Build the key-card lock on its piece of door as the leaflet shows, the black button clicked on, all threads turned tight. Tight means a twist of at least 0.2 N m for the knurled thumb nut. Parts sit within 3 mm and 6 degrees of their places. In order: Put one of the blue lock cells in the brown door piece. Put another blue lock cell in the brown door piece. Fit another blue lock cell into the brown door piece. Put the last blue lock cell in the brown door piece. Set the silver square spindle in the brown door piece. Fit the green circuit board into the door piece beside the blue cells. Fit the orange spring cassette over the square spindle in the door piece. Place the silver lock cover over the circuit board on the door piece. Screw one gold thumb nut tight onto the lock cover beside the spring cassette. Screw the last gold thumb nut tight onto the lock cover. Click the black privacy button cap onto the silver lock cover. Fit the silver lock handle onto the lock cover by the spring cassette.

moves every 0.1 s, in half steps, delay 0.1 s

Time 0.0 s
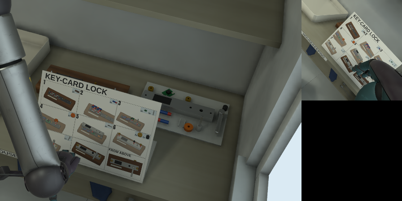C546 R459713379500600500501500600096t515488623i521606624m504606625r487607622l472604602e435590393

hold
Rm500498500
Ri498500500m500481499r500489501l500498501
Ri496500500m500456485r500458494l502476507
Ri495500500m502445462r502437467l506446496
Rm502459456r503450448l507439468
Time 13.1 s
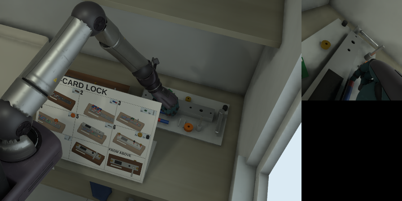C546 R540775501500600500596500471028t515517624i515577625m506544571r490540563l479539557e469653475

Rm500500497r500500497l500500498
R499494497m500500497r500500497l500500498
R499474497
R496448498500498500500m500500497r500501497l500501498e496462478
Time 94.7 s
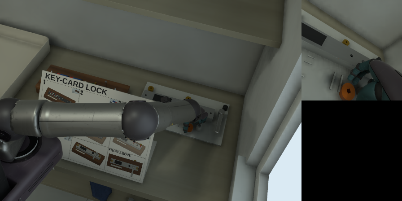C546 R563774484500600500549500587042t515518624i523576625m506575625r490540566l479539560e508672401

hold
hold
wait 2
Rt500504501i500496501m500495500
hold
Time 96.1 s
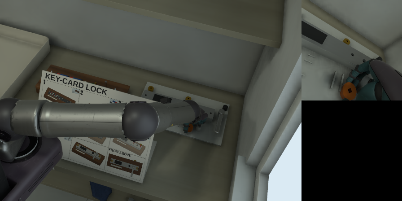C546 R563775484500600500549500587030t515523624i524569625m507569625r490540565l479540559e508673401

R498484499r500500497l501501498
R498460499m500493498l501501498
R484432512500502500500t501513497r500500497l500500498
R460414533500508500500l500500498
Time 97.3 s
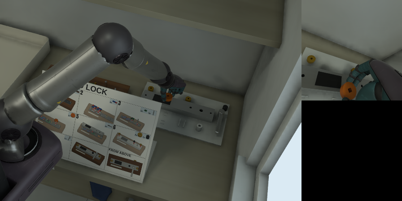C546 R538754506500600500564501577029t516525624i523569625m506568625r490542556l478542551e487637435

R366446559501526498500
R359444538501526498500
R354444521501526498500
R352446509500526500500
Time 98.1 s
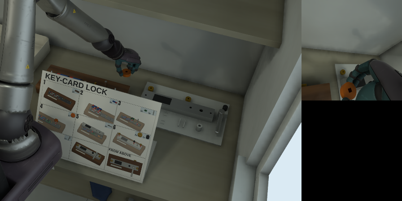C546 R495738518500600501583500556029t516525624i523569625m506568625r490543556l478542551e430621461

R411506497500516500500
R446524498
R477528497
R494520499
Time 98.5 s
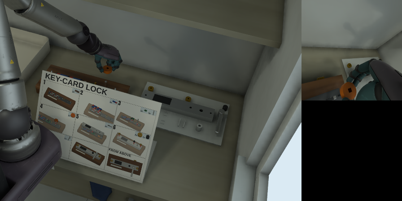C546 R479737518500600500588500547029t516525624i523569625m506568625r490543556l478542551e410622462

R499512497
R499504497
hold
hold
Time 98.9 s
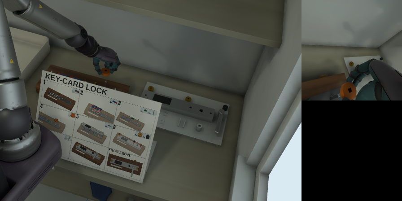C546 R478740518500600500588500547029t516525624i523569625m506568625r490543556l478542551e408624464

hold
hold
R502498496t500517496
R505500496
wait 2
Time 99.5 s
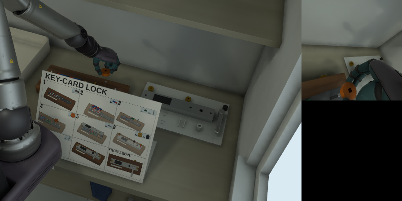C546 R478740518500600500588500547029t515524624i523569625m506569625r490543556l478542551e408624464

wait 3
R501502498
R501506498
R501510498
R499512497
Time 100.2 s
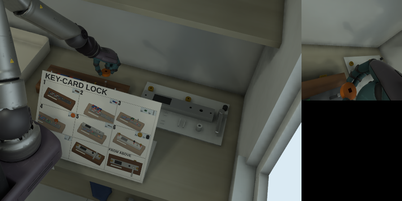C546 R478741518500600500588500547029t514524624i523569625m506569625r490543556l478542551e409624464

R500514496501502498500
R500514496
R500514496
R501514498
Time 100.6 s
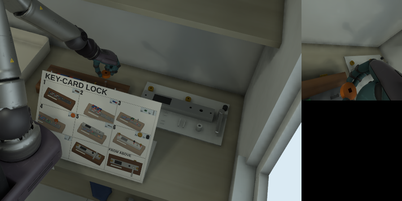C546 R478743517501600500588499547029t514524624i523569625m506569625r490543556l478542551e408626466

R502514496
R501514498
R501514498
R499514497500502500500
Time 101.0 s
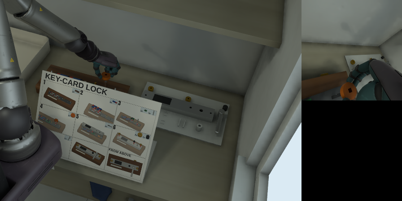C546 R478745517501600500589499546029t514524624i523569625m506569625r490543556l478542551e407628468

R499516497
R499516497501502498500
R501514498
R502514496
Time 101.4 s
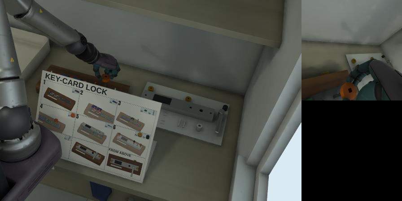C546 R478748517501600500589499546029t514524624i523569625m506569625r490543556l478542551e407630470

R502514496
R502514496t502517496i499491498
R502514496
R501514498
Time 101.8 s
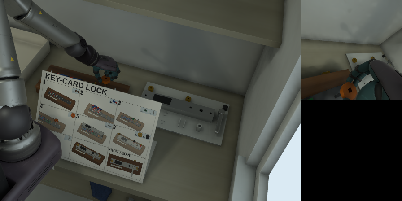C546 R478750517502600501589498545029t515524624i523569625m506569625r490543556l478542551e406632472

R501514498
R499514497
R499514497
R499514497
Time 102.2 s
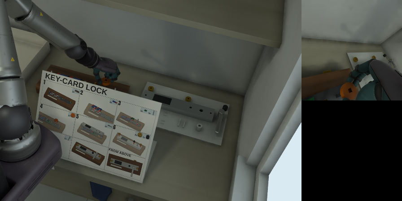C546 R478753517502600501589498545029t515524624i523568625m506568625r490543556l478542551e406633474

R502516496500502500500
R501516498
R501514498
R501514498
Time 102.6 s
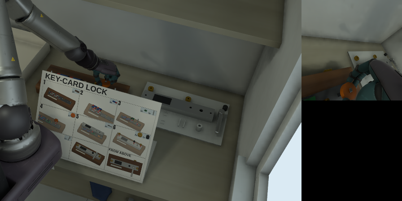C546 R478755517502600501589498545029t515524624i523568625m506568625r490543556l478542551e406635475

R501514498
R502514496
R501514498
R501514498
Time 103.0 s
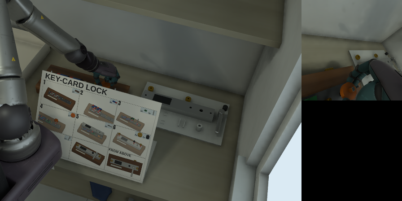C546 R478758517502600501589498545029t515524624i523568625m506568625r490543556l478542551e405637477

R501514498
R500514496
R500514496
R499514497
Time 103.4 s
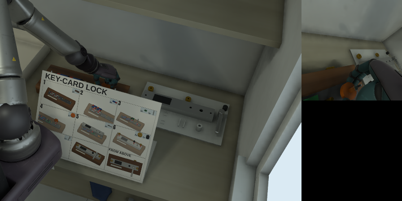C546 R478760517502600501589498545029t515524624i523568625m506568625r490543556l478542551e405639479

R501514498
R501516498t503517495m500492497
R502516496
R502514496
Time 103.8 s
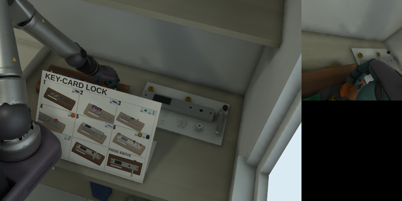C546 R478763517502600501589498545029t515524624i523568625m506568625r490543556l478542551e405641480

R501512498
R501510498
hold
hold
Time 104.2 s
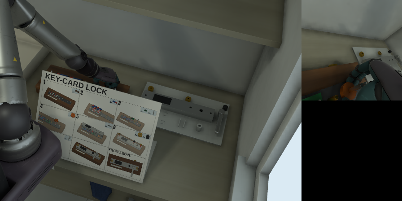C546 R478765517502600501589498545029t516524624i523569625m506568625r490543556l478542551e405643482

hold
Rt501513497i499493498m500494498
Rt500504499i500498499m500498499
Rt500499500i500501500m500501500
Rt500497500i500503500m500503500
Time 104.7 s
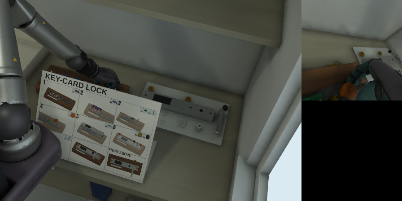C546 R478765517502600501589498545030t516524624i523569625m506569625r490543556l478542551e405643482

Rt500495500i500505500m500505500
Rt500482500i500518500m500518500r500498504l501498503
Rt500478500i500516500l500499503
Rt499478500m500511500r500498507l501498505
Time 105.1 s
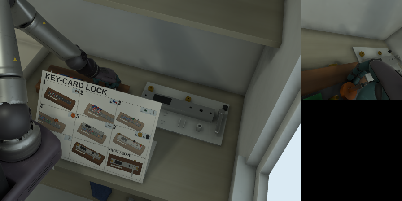C546 R478765517502600501589498545052t516514624i524581626m506581625r490542558l478541553e406643482

Rt499489499i500503500r500500504l500499503
Rt500502500r500500504
R502494496t500507500m500501500l500500502
R501474498t500506501r500500502
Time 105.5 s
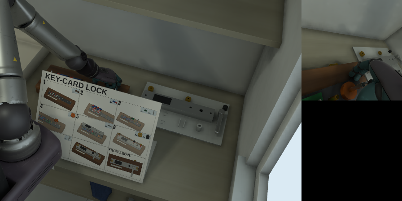C546 R478765517502600501589498545071t515501624i524588626m506587625r490541563l478540556e405644482

R502446496r500500502
R505418491500492500500l501500501
R512406486500480500500t500501500r500499501l501500501
R524426472499458502500
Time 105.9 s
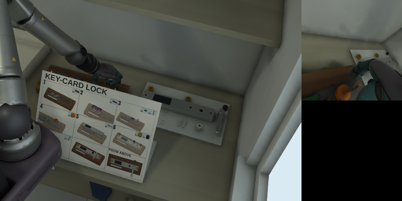C546 R478757517502600501589498546067t515506625i524588626m506587625r490541566l479540558e406638478

R539456462499438502500l500499501e636420433
R550484454499424502500e662440440
R557498453499420502500l500500501e668460441
R570504458501422503500e671482445
